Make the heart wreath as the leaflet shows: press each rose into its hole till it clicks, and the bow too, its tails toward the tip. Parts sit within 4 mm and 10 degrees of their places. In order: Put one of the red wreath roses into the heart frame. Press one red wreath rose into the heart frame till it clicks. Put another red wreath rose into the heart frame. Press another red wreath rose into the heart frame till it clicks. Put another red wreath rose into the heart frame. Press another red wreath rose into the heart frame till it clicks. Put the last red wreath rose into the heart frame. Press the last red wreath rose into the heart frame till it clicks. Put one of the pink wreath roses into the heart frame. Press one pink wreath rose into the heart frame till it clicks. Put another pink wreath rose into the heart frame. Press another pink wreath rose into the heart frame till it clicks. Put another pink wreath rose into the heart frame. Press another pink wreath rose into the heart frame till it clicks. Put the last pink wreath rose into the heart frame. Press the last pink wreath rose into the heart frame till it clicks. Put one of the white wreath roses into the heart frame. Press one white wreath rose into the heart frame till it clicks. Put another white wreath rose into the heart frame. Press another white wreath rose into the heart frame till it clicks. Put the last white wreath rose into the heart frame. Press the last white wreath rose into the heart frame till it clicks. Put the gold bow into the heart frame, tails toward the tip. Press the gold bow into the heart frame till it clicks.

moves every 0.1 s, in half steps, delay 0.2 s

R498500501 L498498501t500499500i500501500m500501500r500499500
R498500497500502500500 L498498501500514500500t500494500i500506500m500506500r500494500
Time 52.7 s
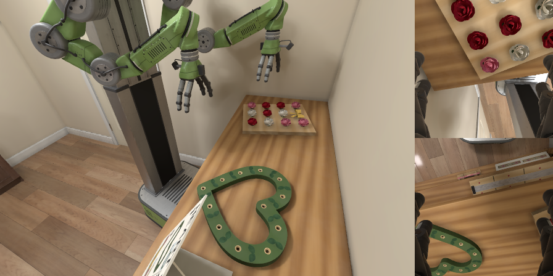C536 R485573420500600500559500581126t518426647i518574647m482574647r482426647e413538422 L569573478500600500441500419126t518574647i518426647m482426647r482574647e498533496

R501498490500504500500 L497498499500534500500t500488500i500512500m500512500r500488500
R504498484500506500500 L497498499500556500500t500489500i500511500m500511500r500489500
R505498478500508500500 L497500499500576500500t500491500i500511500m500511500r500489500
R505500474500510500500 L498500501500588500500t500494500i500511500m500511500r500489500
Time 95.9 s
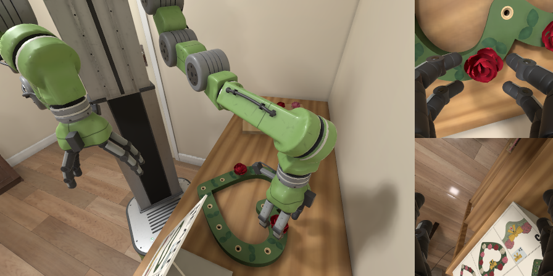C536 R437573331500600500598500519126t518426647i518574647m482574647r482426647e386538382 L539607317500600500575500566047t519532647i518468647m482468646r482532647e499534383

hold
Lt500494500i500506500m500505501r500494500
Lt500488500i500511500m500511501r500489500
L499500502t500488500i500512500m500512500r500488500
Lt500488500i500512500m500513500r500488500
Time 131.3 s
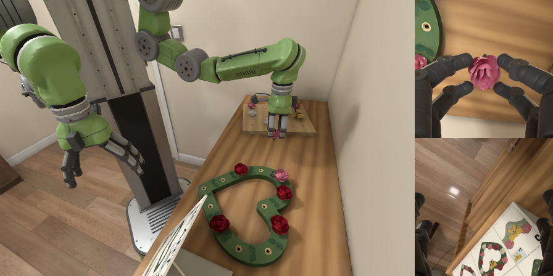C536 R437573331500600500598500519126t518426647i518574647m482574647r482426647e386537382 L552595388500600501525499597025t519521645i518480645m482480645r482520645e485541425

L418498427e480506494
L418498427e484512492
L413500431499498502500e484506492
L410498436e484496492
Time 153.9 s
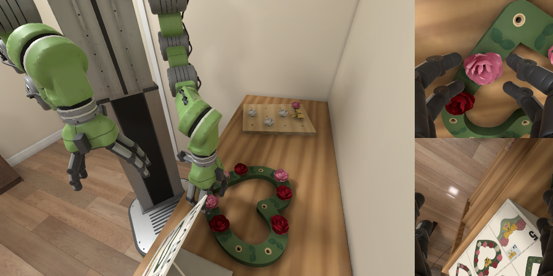C536 R442573329500600500598500519126t518426647i518574647m482574647r482426647e391537380 L495608336500600500561500580048t519532646i518468646m482468646r482532646e477549411

L499498502
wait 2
Lt500495500i500505500m500505500r500495500
L499500502t500489500i500511500m500511500r500489500
L499502502t500489500i500511500m500512500r500488500
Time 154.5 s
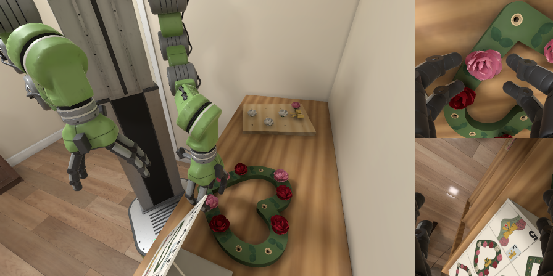C536 R442573329500600500598500519126t518426647i518574647m482574647r482426647e391537380 L494607336500600500561500580048t519532646i518468646m482468646r482532646e477549411

Lt500489500i500511500m500512500r500488500
Lt500499500i500501500m500502500r500498500
L500502500t500495499i500507498m500507498r500493498
Lt500496500i500504500m500504500r500496500
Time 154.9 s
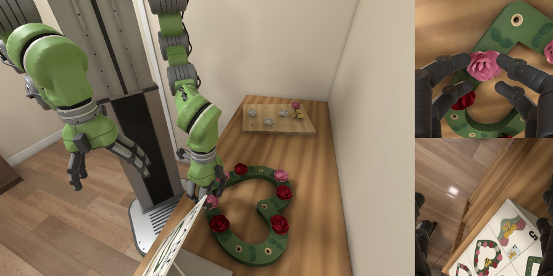C536 R442573329500600500598500519126t518426647i518574647m482574647r482426647e391537380 L494607336500600500561500580024t519519646i518479646m482480647r482520646e477549411

L499502502
L499508502i500502501m500502501r500498501
L499514502i500502499m500502499r500498499
L498524503t500496498i500507497m500507497r500492497
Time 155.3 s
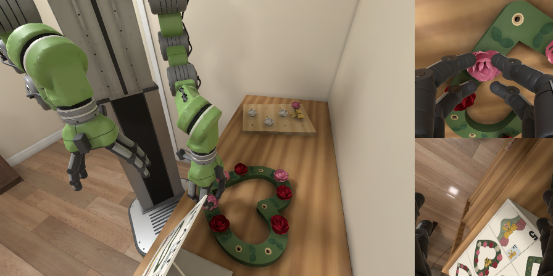C536 R442573329500600500598500519126t518426647i518574647m482574647r482426647e391537380 L494608336500600500561500580015t519515646i518484646m482485646r482515646e477549411

L498532503t500495498m500507497
L499532504i500507498
hold
hold
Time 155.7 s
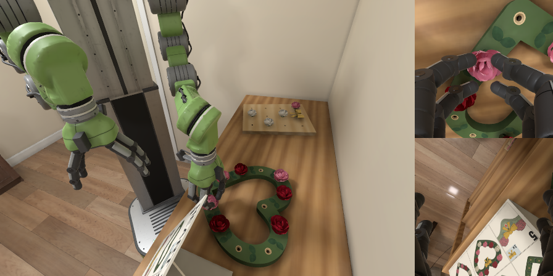C536 R441572330500600500598500519126t518426647i518574647m482574647r482426647e391537380 L495608335501600499561500579015t519515646i518484645m482487645r482516646e477550410

L499506504t500495499r500492498
L501480506t500501500i500501500m500500499r500498499
L510444511t500512501i500490501m500488501r500509501
L523420523t500520501i500481502m500479502r500520502
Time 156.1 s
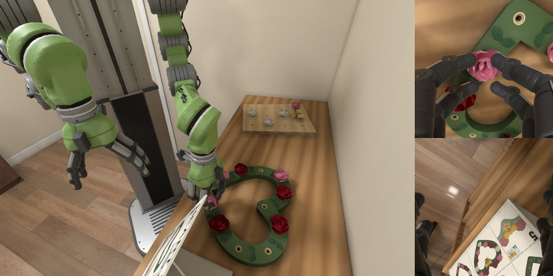C536 R441573329500600500598500518126t518426647i518574647m482574647r482426647e391538380 L495608336500600500561500579009t519512645i518487645m482489645r482513645e477549411

L548442548500502500500t500516501i500483502m500482502r500518502
L573478567500504500500m500489501
L585498575500504500500i500496500r500505500e508514536
L587502576500506500500
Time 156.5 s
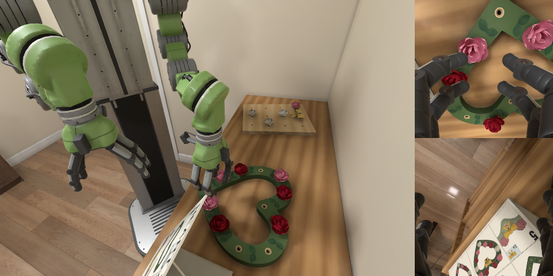C536 R442573329500600500598500518126t518426647i518574647m482574647r482426647e391537380 L500596340500600500561500579042t519530646i518472647m482472646r482528647e478545414

L585502575
L583500578503504499500
L581500581503506499500
L581500581501506498500
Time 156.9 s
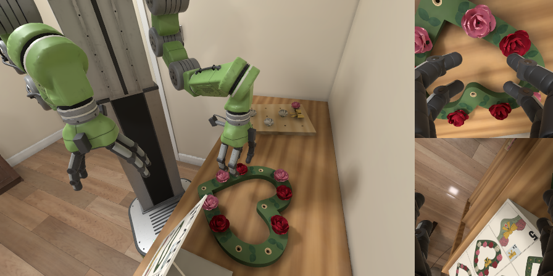C536 R442573329500600500598500518126t518426647i518574647m482574647r482426647e391538380 L521596359499600499564501577049t519533647i518468647m482468647r482533647e479548423

L579502583501504498500
L578500582501504498500
L578500582502504497500
L577500584502506497500
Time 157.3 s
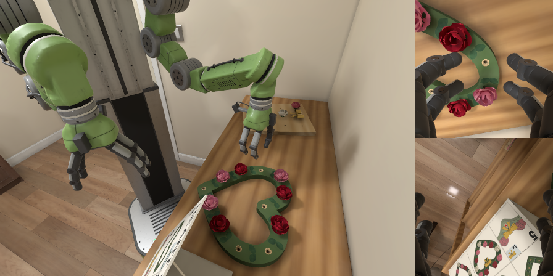C536 R442573329500600500598500519126t518426647i518574647m482574647r482426647e391538380 L536596374499600499567501574049t519533647i518468647m482468647r482533647e480549425

L574500587501506498500
L573500589501504498500
Re500498500 L573498589501504498500e540512505
L572498588501506498500
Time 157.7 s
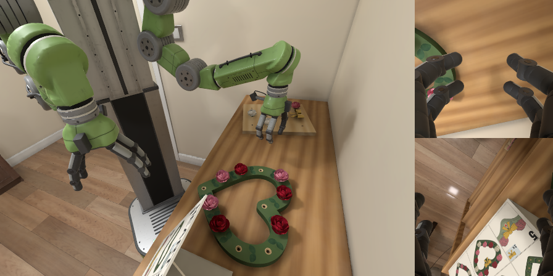C536 R442573329500600500598500519126t518426647i518574647m482574647r482426647e391538380 L553597393499600500570501572049t519533647i518468647m482468647r482533647e485550426

L571498589501506498500
L568500590501504498500
L567500592501504498500
L566498593502506497500
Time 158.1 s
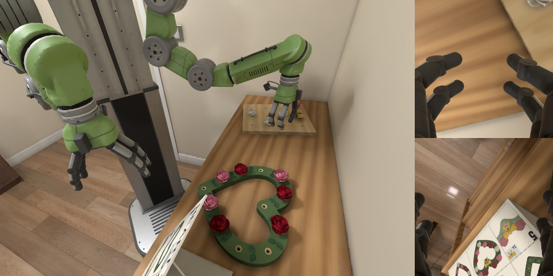C536 R442573329500600500598500519126t518426647i518574647m482574647r482426647e391537380 L570597414499600499573501569049t519533647i518468647m482468647r482533647e498551429

L565498595502506497500
L562498595501504498500
L561498597501504498500
L559498596501506498500
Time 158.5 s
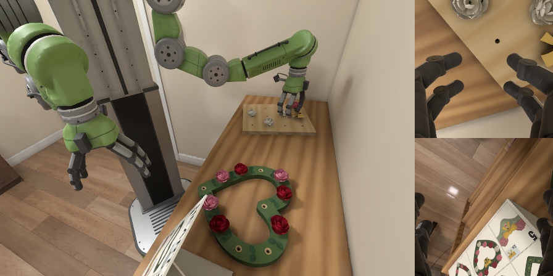C536 R442573329500600500598500519126t518426647i518574647m482574647r482426647e391537380 L583597432499600499575501566049t519533647i518468647m482468647r482533647e507550433

L558498598501506498500
L555496598502506497500
L552496596
L548496591502504497500
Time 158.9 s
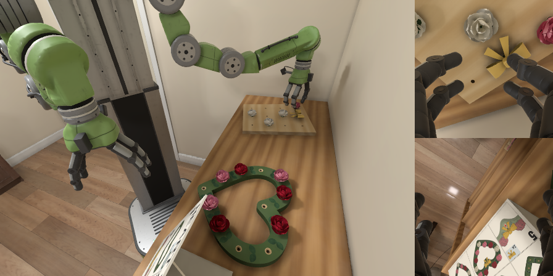C536 R442573329500600500598500519126t518426647i518574647m482574647r482426647e391537380 L597597456499600499578502563049t519533647i518468647m482468647r482533647e524543443

L536496573501504498500
L525496552
L514496526
hold
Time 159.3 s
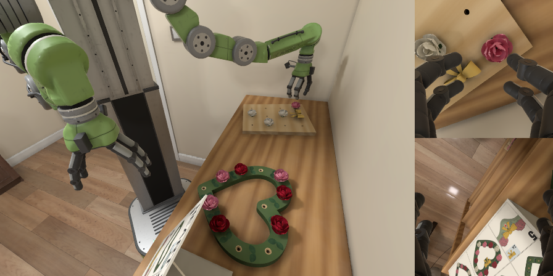C536 R442573329500600500598500519126t518426647i518574647m482574647r482426647e391537380 L605597472499600499580501560049t519533647i518468647m482468647r482533647e532537451

L497498501501502498500
hold
hold
hold
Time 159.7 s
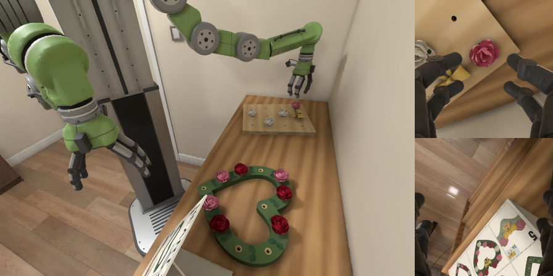C536 R442573329500600500598500519126t518426647i518574647m482574647r482426647e391537380 L607597476499600500580501560049t519533647i518468647m482468647r482533647e534535452

hold
hold
L497496498
hold
hold
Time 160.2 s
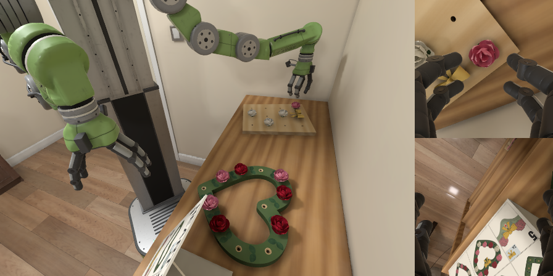C536 R442573329500600500598500519126t518426647i518574647m482574647r482426647e391537380 L608597476500600500580500560049t519533647i518468647m482468647r482533647e534536452

hold
L497516501
L499536502
L500552500
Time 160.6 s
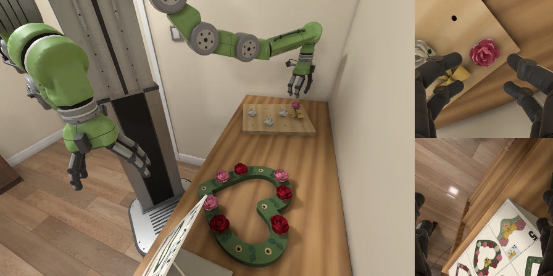C536 R442573329500600500598500519126t518426647i518574647m482574647r482426647e391537380 L607597475500600500580500560049t519533647i518468647m482468647r482533647e534536452

L500556500
L498550499
L497534501
L497516501
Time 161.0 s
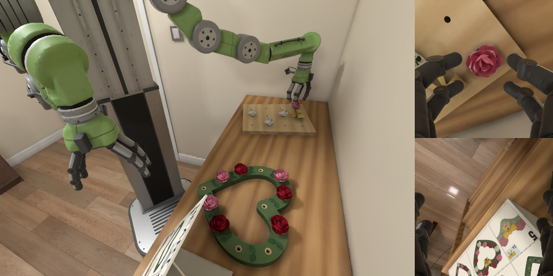C536 R442573329500600500598500519126t518426647i518574647m482574647r482426647e391537380 L608609475499600500580501560049t519533647i518468647m482468647r482533647e535537453

hold
hold
hold
Lt500497500i500503500m500503500r500497500
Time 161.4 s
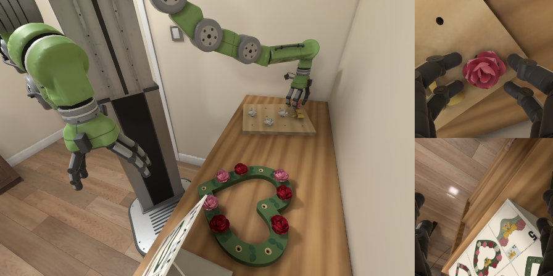C536 R442573329500600500598500519126t518426647i518574647m482574647r482426647e391537380 L608613475499600500580501560049t519533647i518468647m482468647r482533647e535538453

Lt500491500i500509500m500509500r500491500
Lt500494500i500505500m500505500r500495500
Lt500495499i500507499m500507499r500493499
Lt500492498i500512497m500512497r500488497
Lt500493498i500511497m500510497r500490497
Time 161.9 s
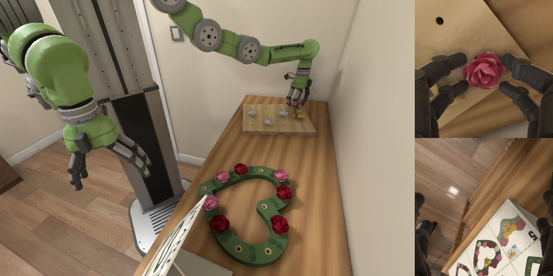C536 R442573329500600500598500519126t518426647i518574647m482574647r482426647e391537380 L608613475500600500580500560035t519526647i518474647m482475646r482526646e535538453

L497494501i500509498m500508498
L497474501r500492498
L497448498
L490426486500502500500
L480420468500506500500t500494499i500508498m500508498r500492498
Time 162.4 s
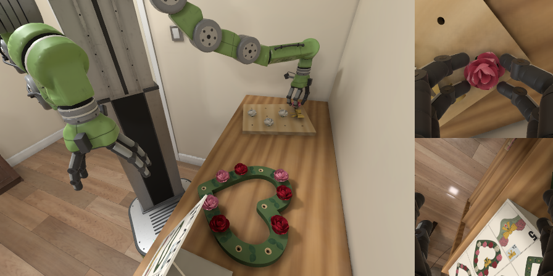C536 R442573329500600500598500519126t518426647i518574647m482574647r482426647e391537380 L608609475500600500580500560031t519524646i518477646m482476646r482524646e534538452

L467444438500510500500t500493498i500510497m500510497r500491497
L455476411500514500500t500493498i500511497m500511497r500489497
L449494399499518502500e452538452
L450498398499518502500e455534456
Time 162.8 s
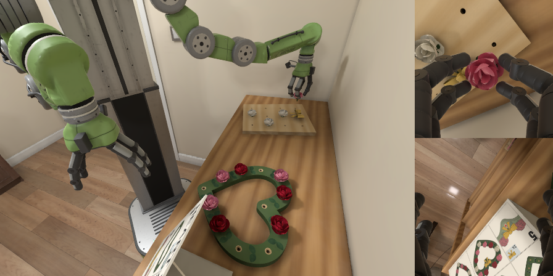C536 R442573329500600500598500518126t518426647i518574647m482574647r482426647e391537380 L603596465501600501583499555029t519523646i518478646m482478646r482523645e526542445

L450500398499518502500i500509497
L449500399499518502500
L449500399499518502500m500508497
L449498399499516502500
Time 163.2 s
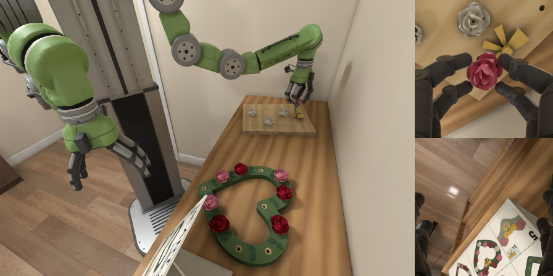C536 R442573329500600500598500519126t518426647i518574647m482574647r482426647e391537380 L593596443501600501590499544026t519522646i518479646m482479646r482522645e515548435

L450498398498516503500r500492498
L450498398499518502500
L450500398499518502500m500507498
L449500399499518502500
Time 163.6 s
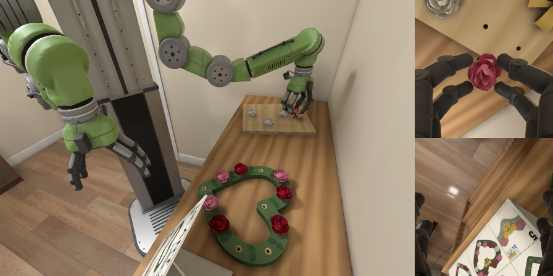C536 R442573329500600500598500519126t518426647i518574647m482574647r482426647e391537380 L583595421500600501595499532025t519521646i518480645m482480645r482521645e506550428

L449498399499518502500i500506498
L449498399497516501500
L449498399497516501500
L449498399499518502500
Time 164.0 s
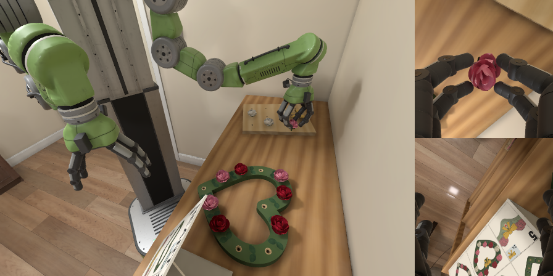C536 R442573329500600500598500519126t518426647i518574647m482574647r482426647e391537380 L572595399500600501598499519023t519520645i518481645m482480645r482520645e500551422

L450498401499518502500
L450498401499518502500e496500466
L450498401497516501500e497500465
L450498401497516501500t500498499i500503499m500505499r500495498e496494462
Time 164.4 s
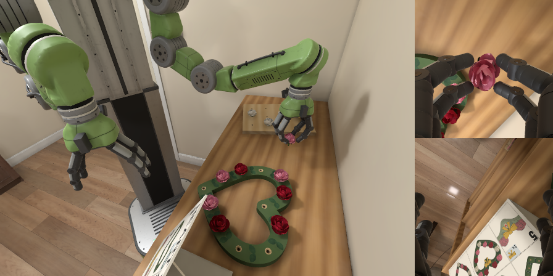C536 R442573329500600500598500519126t518426647i518574647m482574647r482426647e391537380 L562595377500600501600500506022t519520645i518481645m482480645r482520645e498550415

L452496402498518499500t500497499i500505499m500506499r500494498e500490457
L449498402500518500500t500496499r500493498e500490452
L449498402499516502500m500507498e502488449
L452496402497516501500t500497499i500504499m500506498r500494498e502486446
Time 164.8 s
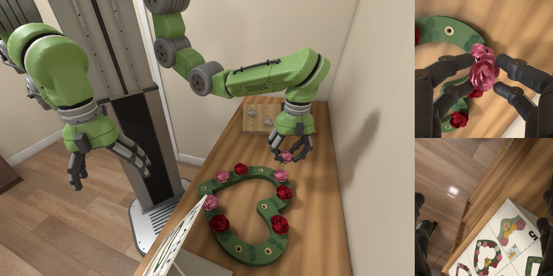C536 R442573329500600500598500518126t518426647i518574647m482574647r482426647e391538380 L552595354500600501600500493022t519520645i518482645m482481645r482520645e498548406

Re501498498 L452496402497518501500i500505499m500507498r500493498e501486443
L449498402497518501500i500505498
L451496403498516499500
L451496403498516499500t500497499
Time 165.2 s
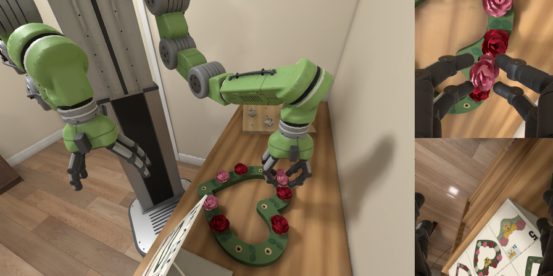C536 R442573329500600500598500518126t518426647i518574647m482574647r482426647e391538380 L543595335500600501598500482022t519519645i518482645m482481645r482519645e498546396

L454496406497516501500
L457498412497516501500
L465498429498512499500i500504499
L474496452498508499500
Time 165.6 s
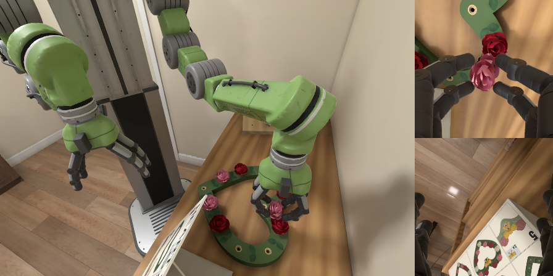C536 R442573329500600500598500519126t518426647i518574647m482574647r482426647e391537380 L531595311500600501595501468021t519519645i518482645m482481645r482519645e497537378

L488496478
L498498496497502501500t500498499i500502499m500504498r500495498
L501498503t499500500i500501500m500502499r500498499
hold
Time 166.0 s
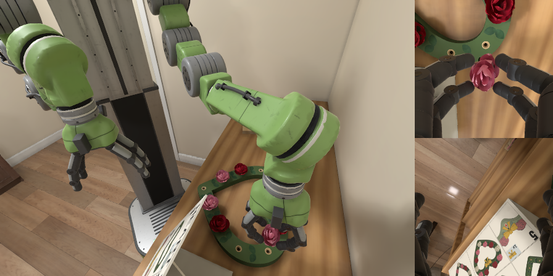C536 R442573329500600500598500519126t518426647i518574647m482574647r482426647e391537380 L527595301500600501593500463021t519519645i518482645m482481645r482519645e497534373

L501498503500500500500i500501500m500503499
Lt500496500i500504500m500506499r500494499
L501508503
L505524508i500504499
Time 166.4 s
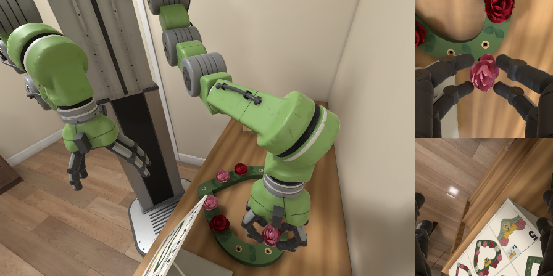C536 R442573329500600500598500519126t518426647i518574647m482574647r482426647e391537380 L527595302500600500593500463022t518520645i518481645m482481645r482520645e497534373

L507540512
L507552512t500498499i500503499m500505499r500495499
L505552510t500499499i500502499m500503499r500497499
L503544507
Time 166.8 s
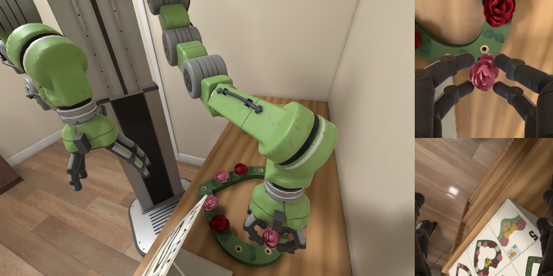C536 R442573329500600500598500519126t518426647i518574647m482574647r482426647e391537380 L528600303500600500593500463021t518519646i518482646m482481645r482519645e497536374

L501534503i500501500r500498500
L499526502t501497499i500503499m500505498r500495498
L498516503i500504499m500506498r500494498
L498508503i500505499
